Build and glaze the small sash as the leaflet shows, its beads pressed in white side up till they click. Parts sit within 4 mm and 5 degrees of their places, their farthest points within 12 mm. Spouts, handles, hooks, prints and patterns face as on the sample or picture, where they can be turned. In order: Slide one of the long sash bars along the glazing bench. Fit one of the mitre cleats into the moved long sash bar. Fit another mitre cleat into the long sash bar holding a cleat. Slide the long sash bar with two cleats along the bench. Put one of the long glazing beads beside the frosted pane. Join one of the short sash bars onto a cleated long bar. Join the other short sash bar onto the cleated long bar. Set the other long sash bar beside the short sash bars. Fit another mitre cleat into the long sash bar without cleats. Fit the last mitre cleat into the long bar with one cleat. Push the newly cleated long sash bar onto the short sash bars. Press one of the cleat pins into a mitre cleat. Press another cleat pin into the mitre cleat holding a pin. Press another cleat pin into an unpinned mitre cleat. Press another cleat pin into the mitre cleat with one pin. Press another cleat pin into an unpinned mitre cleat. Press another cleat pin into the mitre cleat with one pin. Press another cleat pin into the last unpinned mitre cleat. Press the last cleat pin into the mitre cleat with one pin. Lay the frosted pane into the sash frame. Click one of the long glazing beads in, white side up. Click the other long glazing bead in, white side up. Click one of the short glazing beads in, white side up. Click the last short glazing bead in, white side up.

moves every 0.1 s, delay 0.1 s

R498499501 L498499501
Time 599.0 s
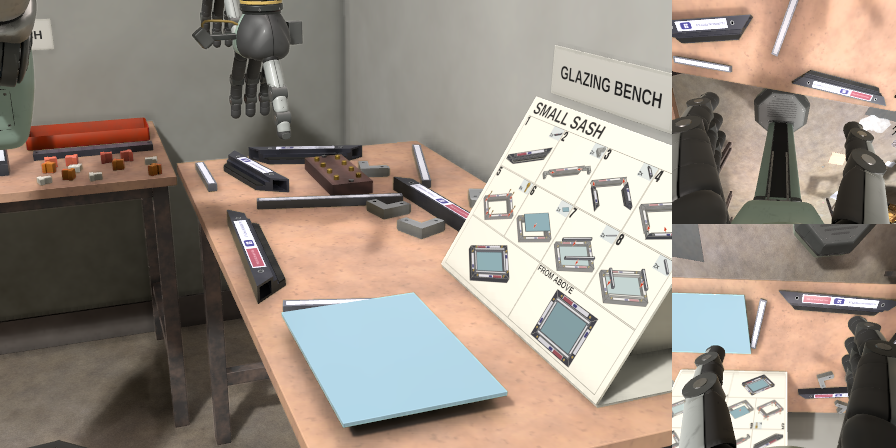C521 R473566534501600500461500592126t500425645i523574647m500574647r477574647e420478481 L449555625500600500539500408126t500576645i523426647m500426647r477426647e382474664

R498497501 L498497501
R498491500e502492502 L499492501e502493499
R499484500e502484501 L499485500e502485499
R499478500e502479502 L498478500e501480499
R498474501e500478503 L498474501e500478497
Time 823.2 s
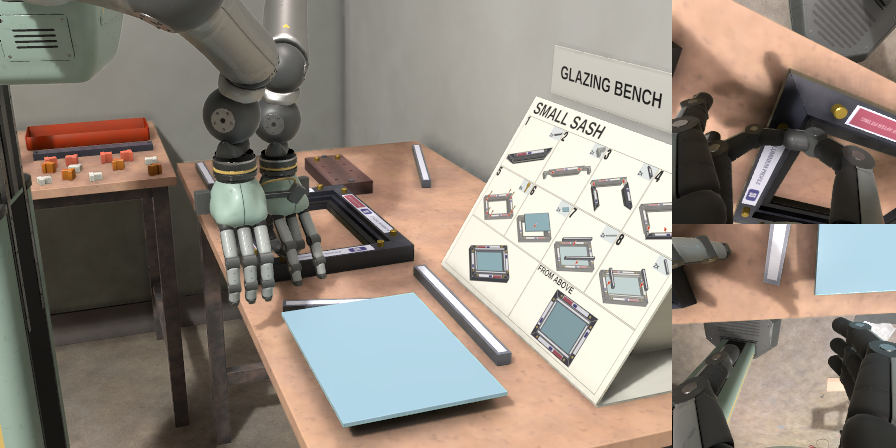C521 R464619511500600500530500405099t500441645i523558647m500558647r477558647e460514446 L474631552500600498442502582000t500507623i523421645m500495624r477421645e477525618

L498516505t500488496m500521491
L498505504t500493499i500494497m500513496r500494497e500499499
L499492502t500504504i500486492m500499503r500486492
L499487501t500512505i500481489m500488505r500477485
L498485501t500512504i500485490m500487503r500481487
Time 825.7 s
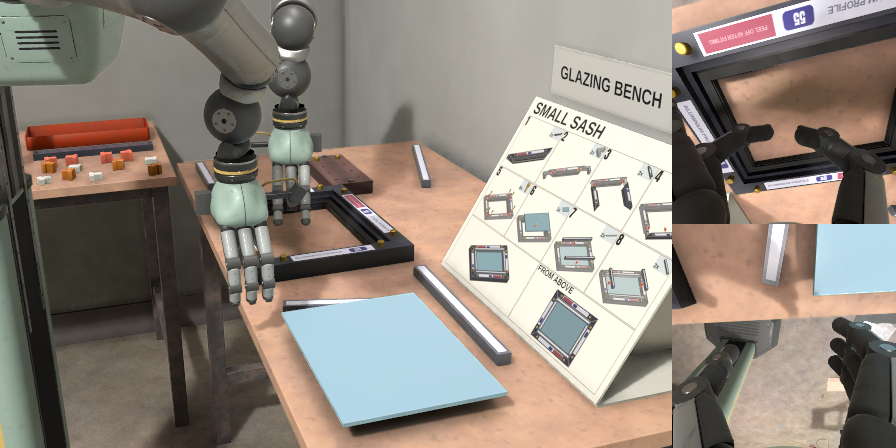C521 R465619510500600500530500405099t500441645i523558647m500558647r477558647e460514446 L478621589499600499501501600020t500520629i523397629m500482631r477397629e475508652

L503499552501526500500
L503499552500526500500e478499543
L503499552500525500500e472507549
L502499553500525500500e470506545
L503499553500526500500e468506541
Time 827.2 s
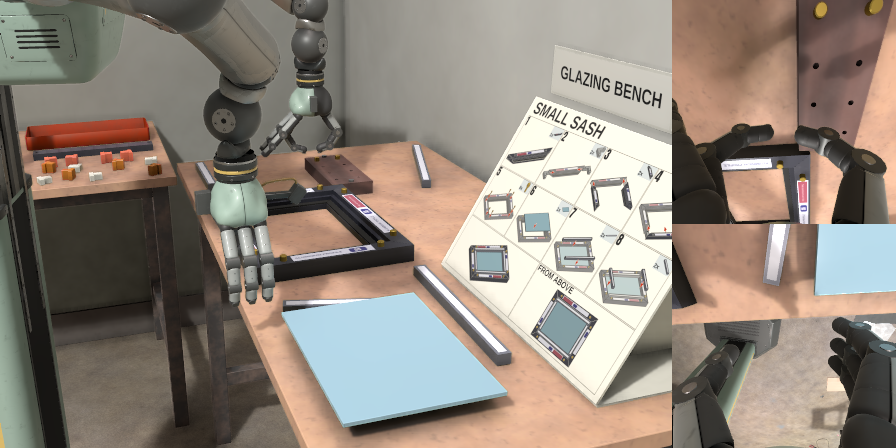C521 R465619511500600500530500405099t500441645i523558647m500558647r477558647e460514446 L485620675500600499599500511020t500520629i523397629m500482631r477397629e430509706

L502500548501524500500e491503504
L503506540500521500500e499502501
L502513529500516499500e503501499
L501515516501509499500e506504498
L500512506
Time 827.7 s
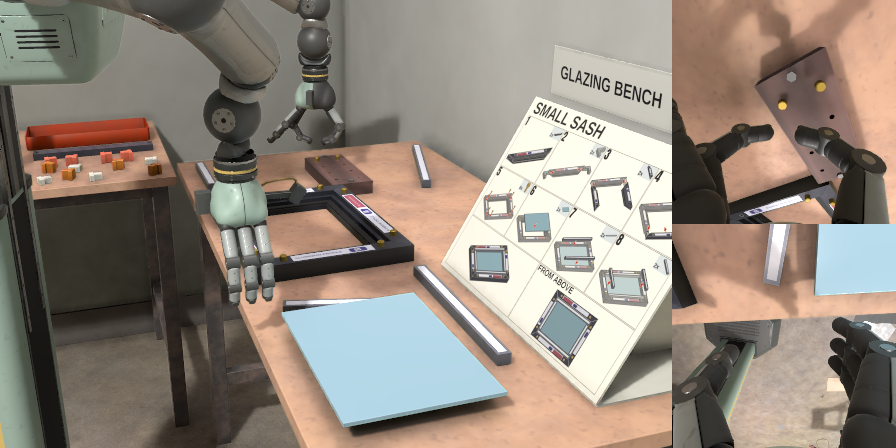C521 R465619511500600500530500405099t500441645i523558647m500558647r477558647e460514446 L486623699500600499596500471020t500520629i523397629m500482631r477397629e425510708

L499507501500501500500
hold
hold
hold
hold
L499498498
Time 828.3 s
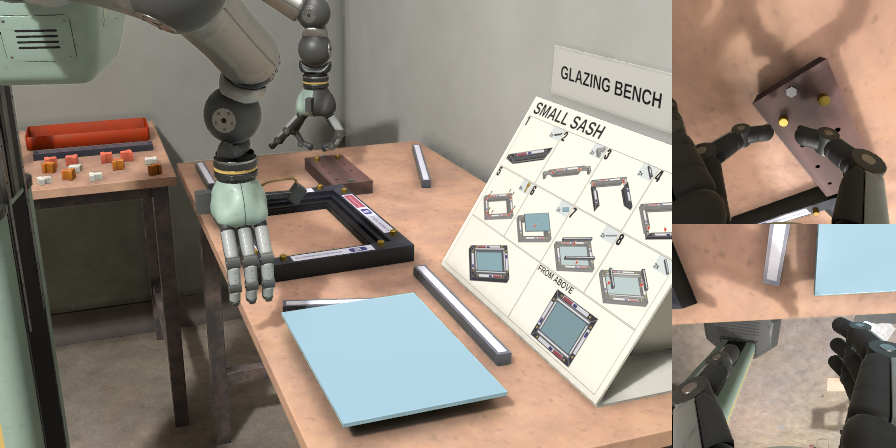C521 R465619511500600500530500405099t500441645i523558647m500558647r477558647e460514446 L487627701500600499595500468020t500520629i523397629m500482631r477397629e426512708

L499498497
hold
hold
hold
L498504499501500500500
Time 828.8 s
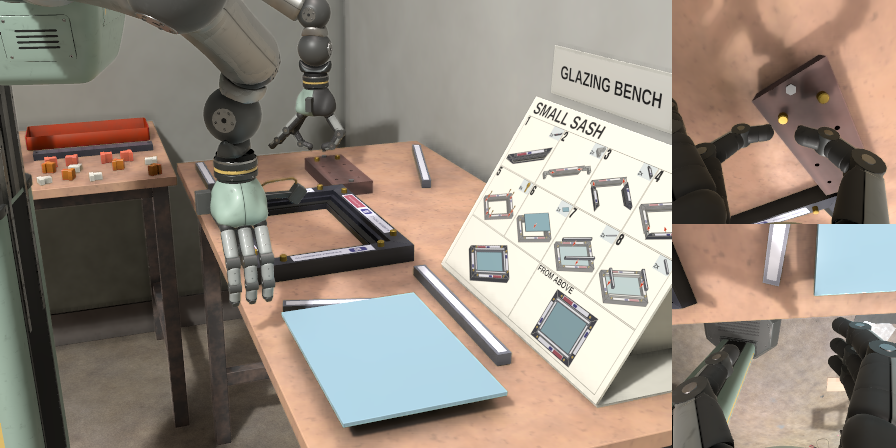C521 R465619511500600500530500405099t500441645i523558647m500558647r477558647e460514446 L487626700500600499595500468020t500520629i523397629m500482631r477397629e426511708

L497509500
L498512500
L499511500t500497500m500502500
L499506499t500494500m500505500
L499501499501500499500
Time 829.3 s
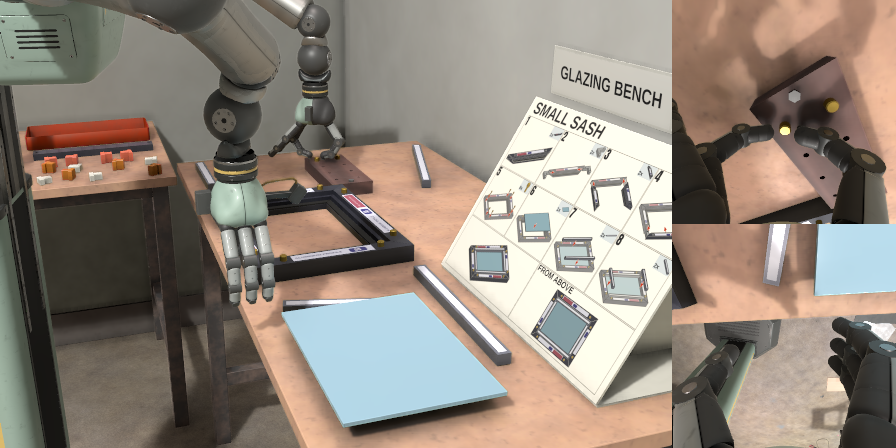C521 R465619511500600500530500405099t500441645i523558647m500558647r477558647e460514446 L486632700500600500595500468018t500519629i523397629m500483631r477397629e427513707

Lm500505500
Lt500497500m500505500
Lt500497500m500505500
Lt500501499m500501499
Lt500498498i500502502m500505497r500502501
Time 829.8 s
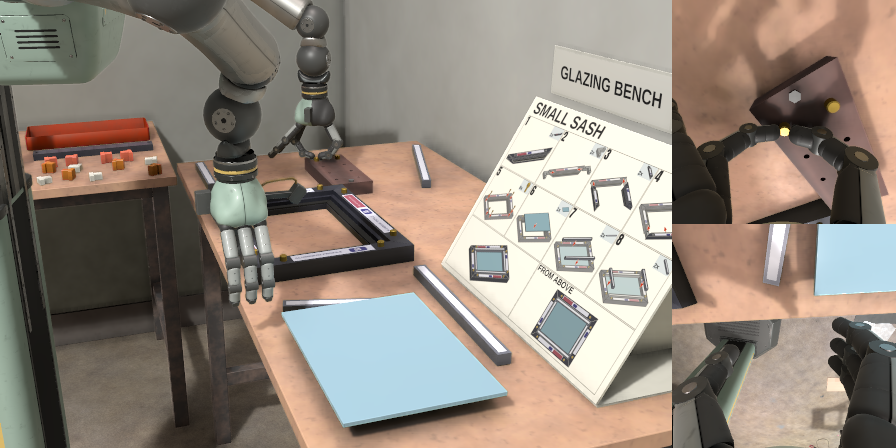C521 R465619511500600500530500405099t500441645i523558647m500558647r477558647e460514446 L486632700501600501595500468007t500514630i523397629m500489631r477397629e427514707

Li500505504r500503503
L499498500t500497498i500505504m500505498r500504503
L499495500i500504503r500506505
L499491499t500497498i500505504m500505498
L499487499t500496498i500506505m500506497r500506505
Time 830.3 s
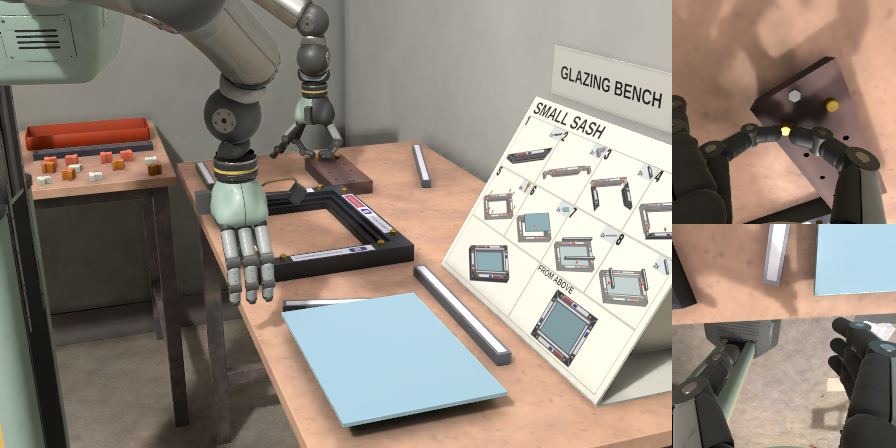C521 R465619511500600500530500405099t500441645i523558647m500558647r477558647e460514446 L486631700501600501595500468006t500514629i523403633m500490630r477403634e427513708

L499484499t500495498i500507505m500507497r500505504
L499484499
L499487499t500494497i500502501m500509495r500501500
L498491498t500493496i500503502m500510494r500501500
L494494492i500505503m500511494r500502501
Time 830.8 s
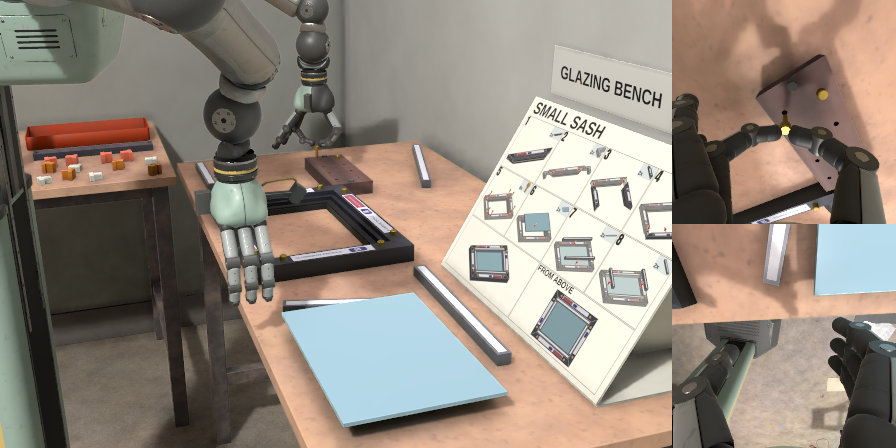C521 R465619511500600500530500405099t500441645i523558647m500558647r477558647e460514446 L486624700501600501595500468006t500514629i523410639m500490631r477409638e424511709

L490497483t500492496m500512493r500507504
L483499471t500492495i500505503
L477499461i500504502m500513492r500507504
L474499457i500504502r500507503
L474499456e501499500
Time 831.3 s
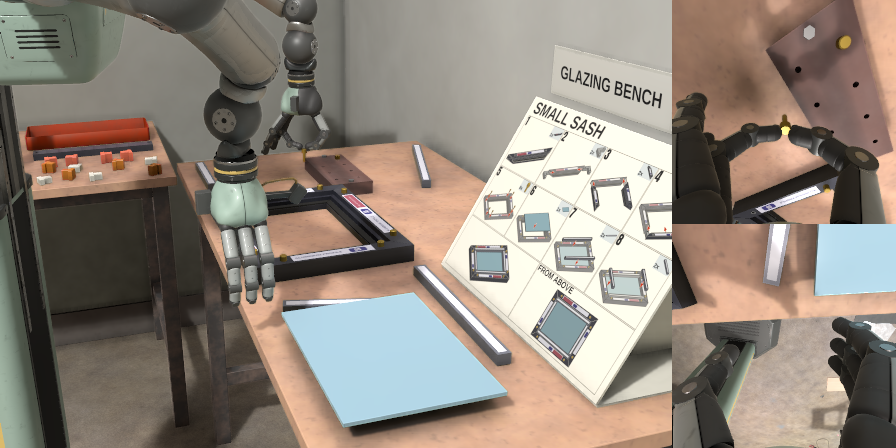C521 R465619511500600500530500405099t500441645i523558647m500558647r477558647e460514446 L478623686501600501595500468005t500513629i523417643m500490631r477416642e420511710

L474499455499500501500i500503501r500505502
L475499456
L475499456i500503501
L475499457
L474499457
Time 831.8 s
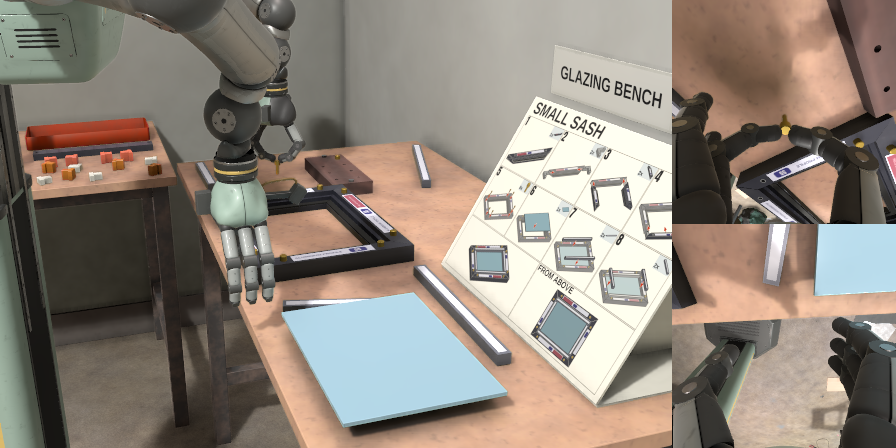C521 R465619510500600500530500405099t500441645i523558647m500558647r477558647e460514446 L463622659500600500595500468005t500513629i523421645m500490631r477422645e424512709

L474499456e526501489
L475499457
L477499460
L480499466
L483499472
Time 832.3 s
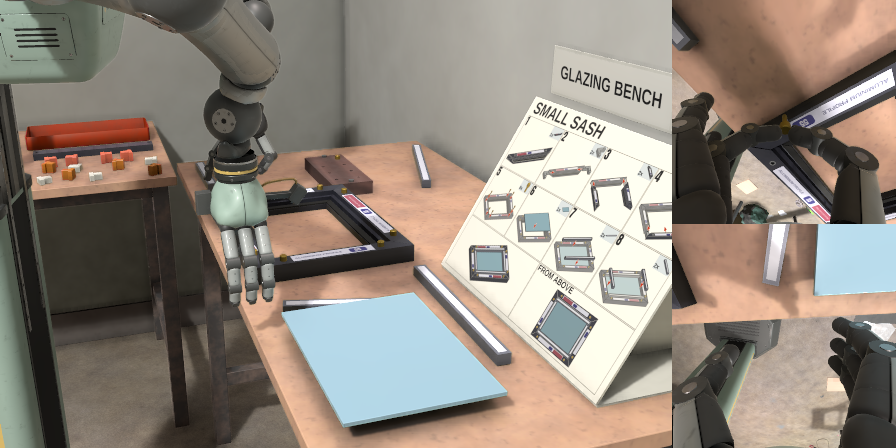C521 R465619510500600500530500405099t500441645i523558647m500558647r477558647e460513446 L451622639500600500595500468005t500513629i523422645m500490631r477422645e436514703

L488499481
L493499489
L497499495
L498500499
hold
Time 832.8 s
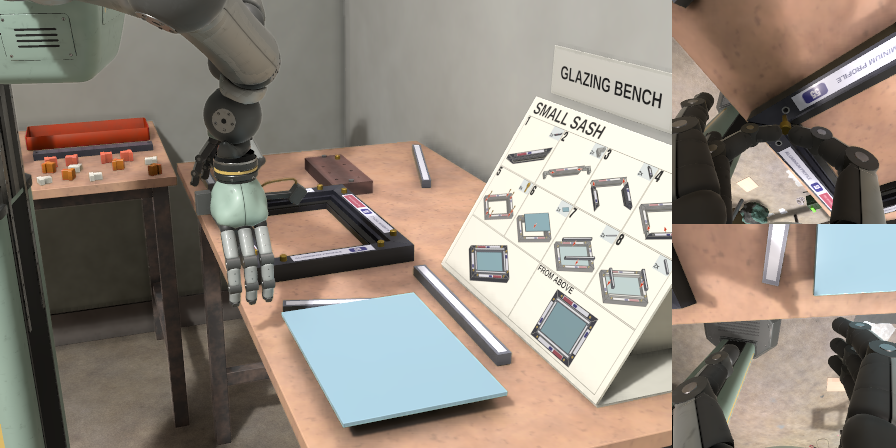C521 R465619510500600500530500405099t500441645i523558647m500558647r477558647e460513446 L447622631500600500595500468005t500513629i523422645m500490631r477422645e444516697

hold
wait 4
L499500501
hold
L499500500
hold
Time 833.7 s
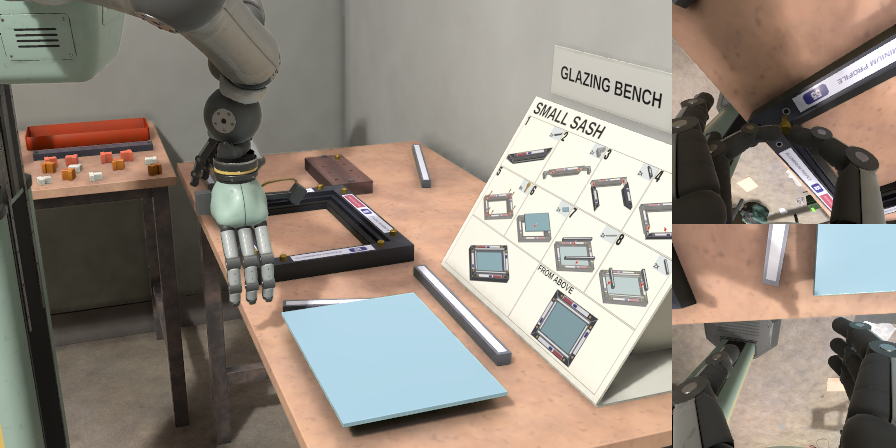C521 R465619510500600500530500405099t500441645i523558647m500558647r477558647e460513446 L447622631500600500595500468005t500513629i523422645m500490631r477422645e444517697

L500500500
L500503500
L500505500
L500505501
L500504500
L500504498
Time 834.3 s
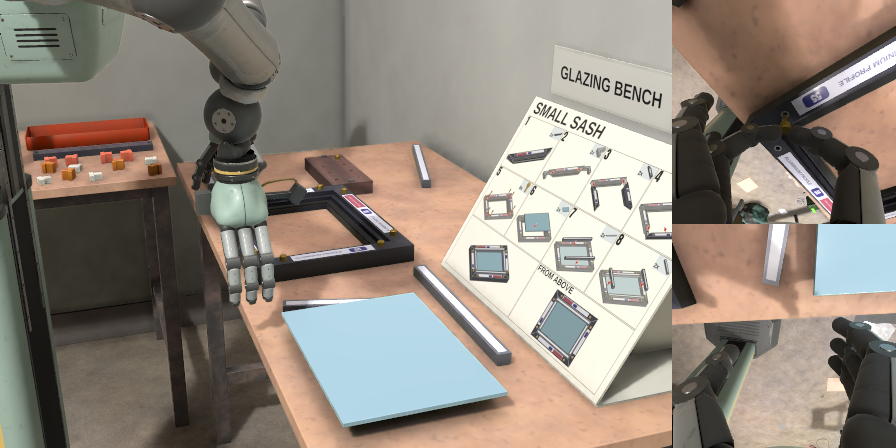C521 R465619510500600500530500405099t500441645i523558647m500558647r477558647e460513446 L447624632500600500595500468005t500513629i523422645m500490631r477422645e444518697

L499504498500500499500
L499503499
L499503500
L499503500
L499503500
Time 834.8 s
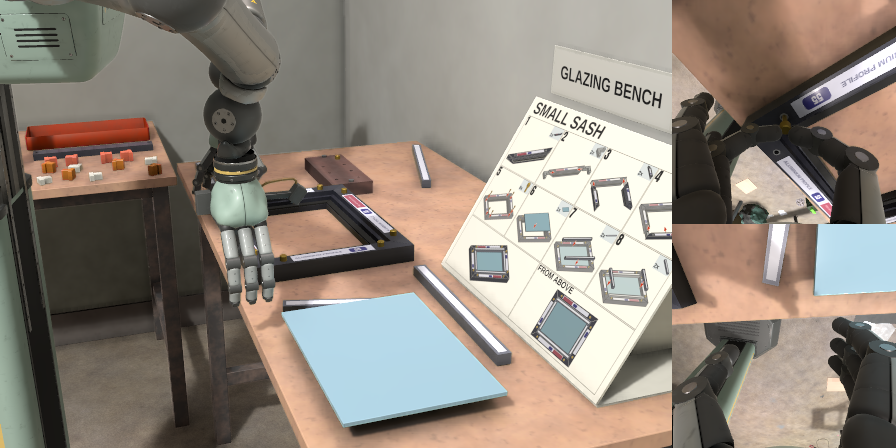C521 R465619510500600500530500405099t500441645i523558647m500558647r477558647e460513446 L447627631500600500595500468005t500513629i523422645m500490631r477422645e444519696

L499499500
hold
hold
hold
hold
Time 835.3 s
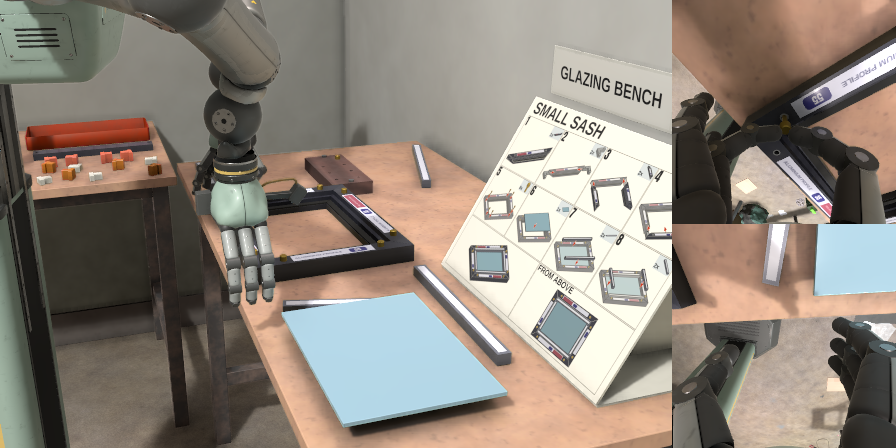C521 R465619510500600500530500405099t500441645i523558647m500558647r477558647e460513446 L447627631500600500595500468005t500514629i523422645m500490631r477422645e444520696

hold
Lt500494497m500509495
Lt500498499m500503499
L499498500t500501500m500499500
hold
Lt500502500m500498500
Lt500503500i500492496m500496500r500492496
L500497501t500503500i500484491m500495500r500484491
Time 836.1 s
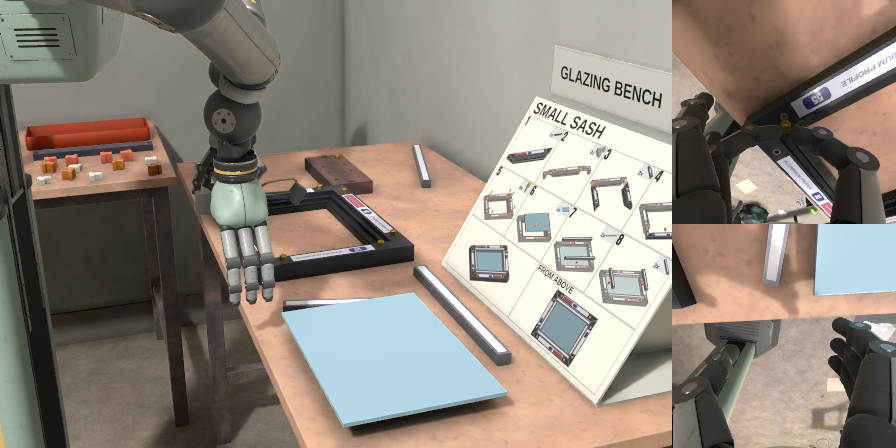C521 R465619510500600500530500405099t500441645i523558647m500558647r477558647e460513446 L447626631500600500595500468007t500514629i523422645m500490631r477422645e444519697

L500494502501500501500t500497500i500477485m500502500r500477485
L499494501t500494500m500505500
L499497500500500500500
Lt500495500m500505500
L499500500t500496500m500505500
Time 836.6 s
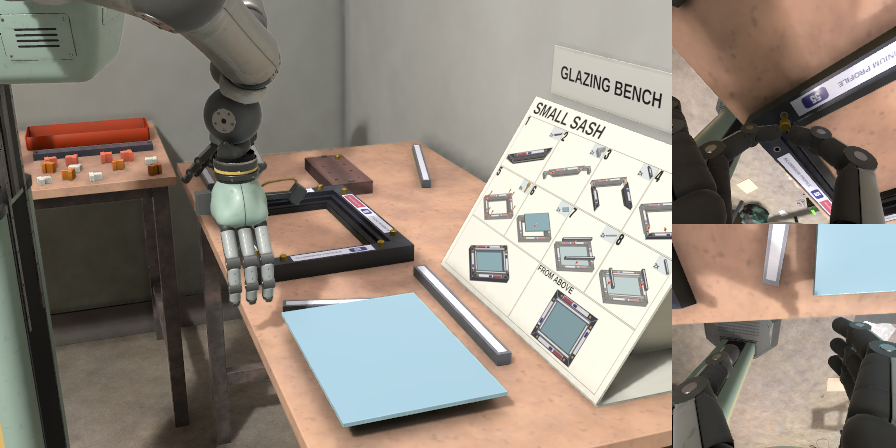C521 R465619510500600500530500405099t500441645i523558647m500558647r477558647e460513446 L447624631500600500595500468004t500512629i523398630m500491631r477399630e444518697

Lt500496500
L499501500t500500499m500501499
L499501500t500496497i500502502m500507496r500502502
L499502500t500498498i500506505m500504497r500505504
L499506500r500506505
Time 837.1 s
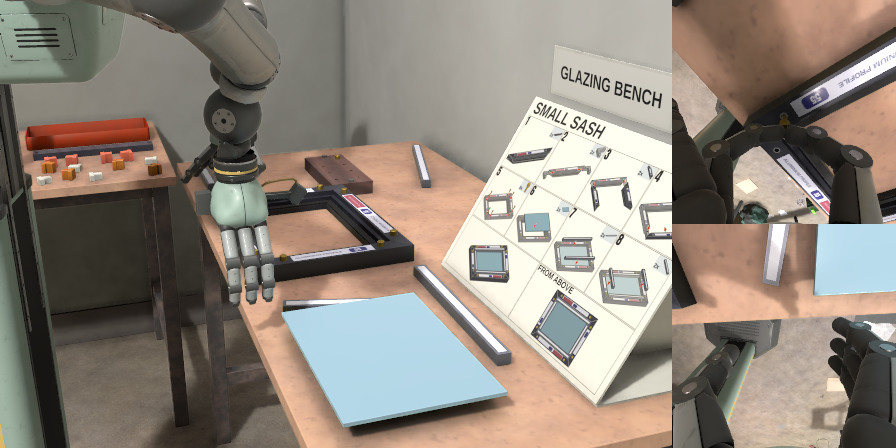C521 R465619510500600500530500405099t500441645i523558647m500558647r477558647e460513446 L447625631500600500595500468000t500509629i523398629m500494631r477398629e444518697

L498510501r500506505
L498515502i500504503m500503499r500505504
L498522502t500494497i500504503m500511494r500505504
L498521502t500489494i500505504m500519489r500506504
L499519503t500487494i500507504m500522488r500507504
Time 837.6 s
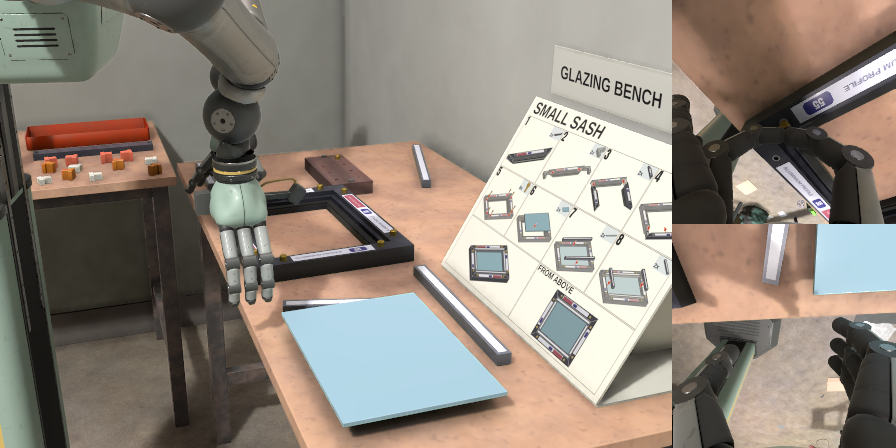C521 R464619510500600500530500405099t500441645i523558647m500558647r477558647e460513446 L447629631500600500595500468000t500508625i523405635m500495627r477406636e444521696

L501515504i500506504r500507504
L503514506i500506504m500522489r500507504
L501514507i500507504r500507504
L498514508i500505503r500507504
L494514506
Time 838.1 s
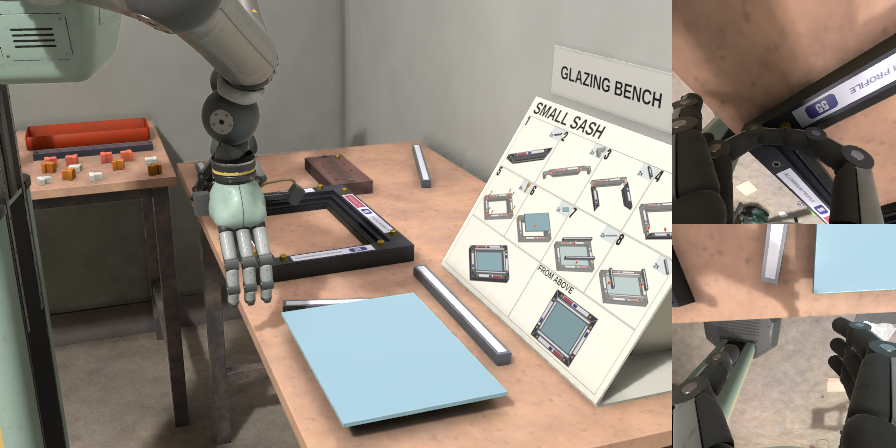C521 R464619510500600501530500405099t500441645i523558647m500558647r477558647e460514446 L447631632501600500595499468000t500507624i523414642m500495626r477416642e443522697

L493514503i500503501r500504502
L494514499
L496514497
L499514497i500503501
L501514499
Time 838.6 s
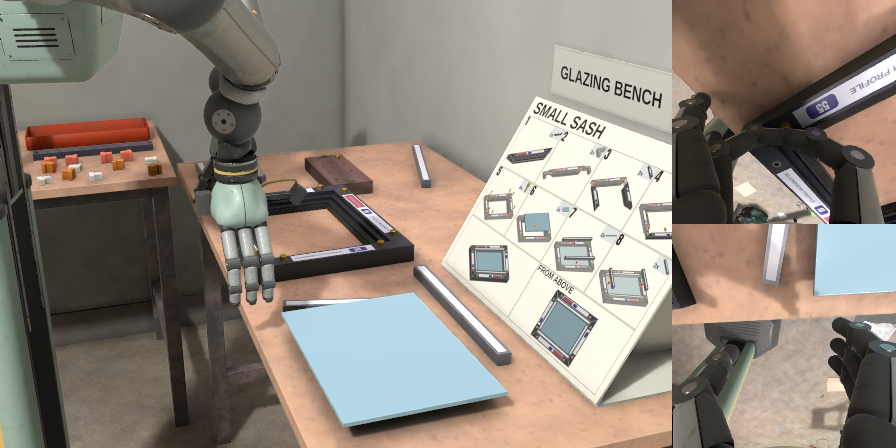C521 R465619510500600500530500405099t500441645i523558647m500558647r477558647e460513446 L447631631501600500595499468000t500507624i523419644m500495625r477422645e444523696

L500513501
L498512503m500521490
L498502503t500494499i500494497m500514495r500494497
L499492502t500504503i500486492m500499502r500484490e504493497
L500488501t500512504i500480487m500488503r500483489
